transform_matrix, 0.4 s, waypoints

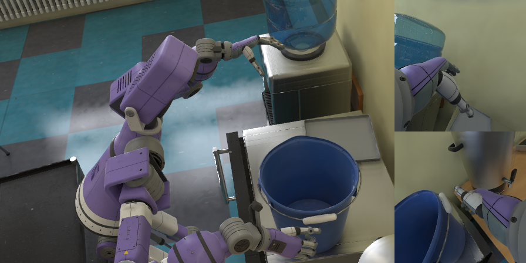R 466 -362 217, 39 71 -58, 72 -63 -29, 0, tips 64 96 80, 23 80 105, 4 84 111, -14 78 106. L 507 247 330, 70 -50 -51, -70 -62 -35, 96, tips 15 12 123, 21 -106 124, 4 -106 125, -13 -107 122. Camera 346 -1193 1457, -7 71 -70, 98 -7 -17
right matrix: 0.572 0.721 0.391 0.466 0.309 -0.631 0.711 -0.362 0.760 -0.286 -0.584 0.217; gripper: 0.000; thumb: 0.064 0.096 0.080; index: 0.023 0.080 0.105; middle: 0.004 0.084 0.111; ring: -0.014 0.078 0.106
left matrix: 0.148 -0.700 0.699 0.507 -0.602 -0.624 -0.498 0.247 0.784 -0.348 -0.514 0.330; gripper: 0.096; thumb: 0.015 0.012 0.123; index: 0.021 -0.106 0.124; middle: 0.004 -0.106 0.125; ring: -0.013 -0.107 0.122

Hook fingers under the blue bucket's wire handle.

right matrix: 0.528 0.768 0.362 0.471 0.362 -0.590 0.722 -0.361 0.768 -0.251 -0.589 0.208; index: 0.023 0.081 0.105
left matrix: 0.147 -0.699 0.700 0.506 -0.602 -0.625 -0.497 0.249 0.785 -0.348 -0.513 0.330
